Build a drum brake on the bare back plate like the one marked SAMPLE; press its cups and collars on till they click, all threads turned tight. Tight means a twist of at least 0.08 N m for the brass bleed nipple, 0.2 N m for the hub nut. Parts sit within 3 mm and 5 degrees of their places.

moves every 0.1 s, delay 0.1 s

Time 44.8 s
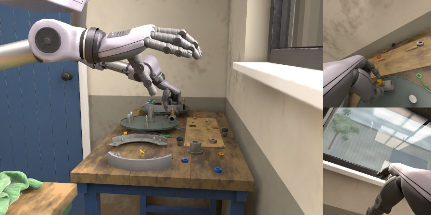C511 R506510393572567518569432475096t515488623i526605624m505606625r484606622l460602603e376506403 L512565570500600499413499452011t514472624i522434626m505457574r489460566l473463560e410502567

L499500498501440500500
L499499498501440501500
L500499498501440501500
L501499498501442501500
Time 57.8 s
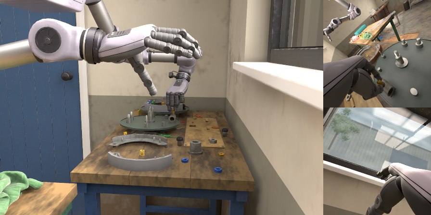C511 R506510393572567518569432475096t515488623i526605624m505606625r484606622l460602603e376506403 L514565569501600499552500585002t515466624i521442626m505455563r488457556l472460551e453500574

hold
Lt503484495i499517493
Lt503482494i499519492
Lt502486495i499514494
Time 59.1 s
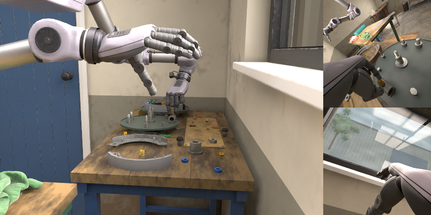C511 R506510393572567518569432475096t515488623i526605624m505606625r484606622l460602603e376506403 L514565569500600500553500585011t515472624i522435625m505457566r488458559l472461553e454500573

Lm500500506r500501505l500501505
Li500501500m500499504r500501505l500501504
L500500500500496500500m500499503r500501504l500501503
L500500501500476500500m500500502l500501502
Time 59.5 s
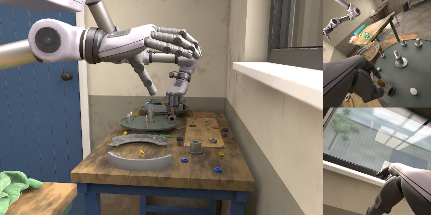C511 R506510393572567518569432475096t515488623i526605624m505606625r484606622l460602603e376506403 L514565569500600500551500586012t515472624i522435626m505456573r489459565l473462558e453500574

L500500502500455500500
L499500503500444500500
L499500501499441500500
L499500501499441499500
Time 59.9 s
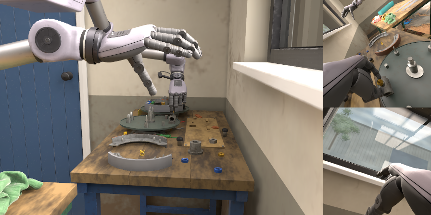C511 R506510393572567519569432475096t515488623i526605624m505606625r484606622l460602603e376506403 L514565570499600501483499598011t515472624i522435626m505457574r489460566l473462559e438488588

L499500501500443499500
L499500501500448499500
L499499499499454498500
L499499499499457498500
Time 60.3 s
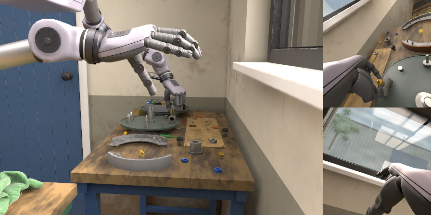C511 R506510393572567519569432475096t515488623i526605624m505606625r484606622l460602603e376506403 L514565571499600501421498561011t515472624i522435626m505457574r489460566l473462559e424479594

L499499498500458498500
L499500498500456499500
L499500498500453499500
L499500500501448499500
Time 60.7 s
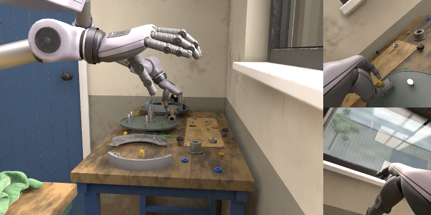C511 R506510393572567518569432475096t515488623i526605624m505606625r484606622l460602603e376506403 L513565570499600499400499504011t515472624i522435626m505457574r489460566l473462559e413490583

L499500499501442499500
L499500498501441499500
L499500498501441500500
L499500499501441500500
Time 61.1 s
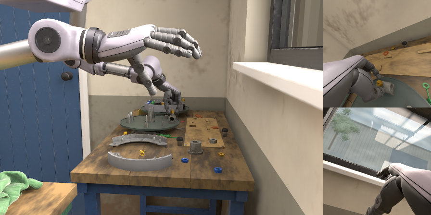C511 R506510393572567518569432475096t515488623i526605624m505606625r484606622l460602603e376506403 L513565570500600499422500437011t515472624i522435626m505457574r489460566l473462559e411505564

L500500498501441501500
L500499498501441501500
L501499497501440501500
L500499498501441501500
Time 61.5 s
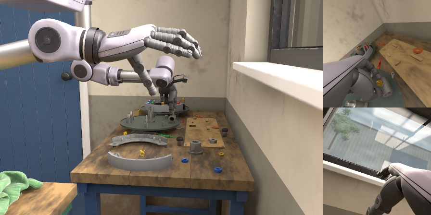C511 R506510393572567518569432475096t515488623i526605624m505606625r484606622l460602603e376506403 L512565569501600499505499400011t515472624i522435626m505457574r489460566l473462559e431518541

L500499498501451501500
L500499499501472501500
hold
hold
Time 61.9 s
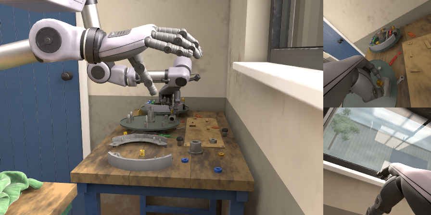C511 R506510393572567518569432475096t515488623i526605624m505606625r484606622l460602603e376506403 L512565569500600500548500412011t515472624i522435626m505457574r489460566l473462559e443518538

hold
Lt500497500i500503500
Lt500495500i499505500
hold
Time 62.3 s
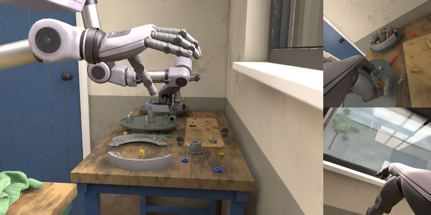C511 R506510393572567518569432475096t515488623i526605624m505606625r484606622l460602603e376506403 L512565569500600500548500412009t515471624i522437626m505457574r489460566l473462559e443518538

Lt500496500i499505500
Lt500496500i500501500
Lt500496500
Lt500498499i499505498
Lt501492497i499513496m500500498r500500499l500500499
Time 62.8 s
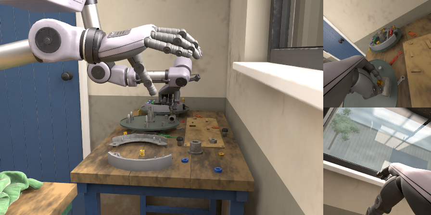C511 R506510393572567518569432475096t515488623i526605624m505606625r484606622l460602603e376506403 L512565569500600500548500412003t515465625i522439626m505457574r489460566l473462559e443518538

Lt502486495i499519493m500500497r500500497l500500497
Lt502483494i498520492m500500497
Lm500500497r500500497l500500498
Lt503483494i498518493m500500497r500500497l500500498
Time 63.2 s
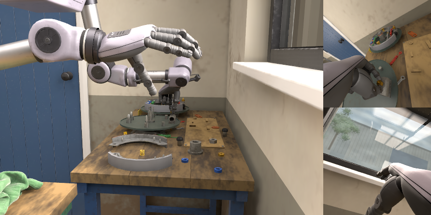C511 R506510393572567518569432475096t515488623i526605624m505606625r484606622l460602603e376506403 L512565569500600501548500412001t513465624i521442625m505457570r489460563l473462556e443518538

L500500500499510500500m500500497l500500498
L500500500499529500500t504483494m500500497r500500497l500500498
L499501501500545500500
L499501501500553500500t505483494m500500497r500499497l500499498
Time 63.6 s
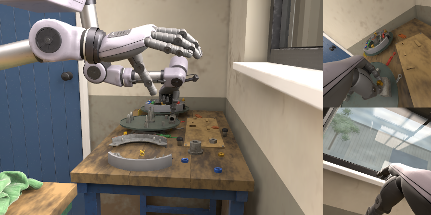C511 R506510393572567518569432475096t515488623i526605624m505606625r484606622l460602603e376506403 L513565569500600500524500403000t513465624i521442626m505457567r489459559l473462554e439518539

L499500501500555500500
L500500501500554499500
L500500501499553499500m500499498r500499499l500499498
L500500501499554499500
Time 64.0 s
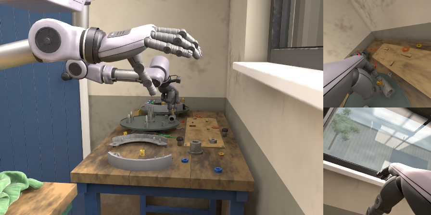C511 R506510393572567518569432476096t515488623i526605624m505606625r484606622l460602603e376506403 L513565570499600500441500419001t514465624i521442626m505456564r488458557l473461552e416512552

L501500501500547499500
L500500500500534499500
L500500500499523500500
L500500500499518500500
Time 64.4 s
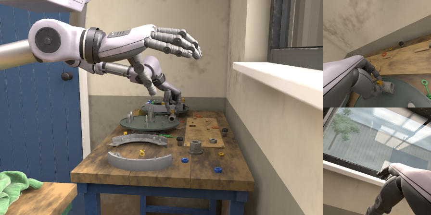C511 R506510393572567518569432475096t515488623i526605624m505606625r484606622l460602603e376506403 L513565570500600501409500459001t514465624i521442626m505456563r488458556l472461551e410502568

L500500500499518500500
L500500500500518500500
L501500500500524500500
L501501500499537500500
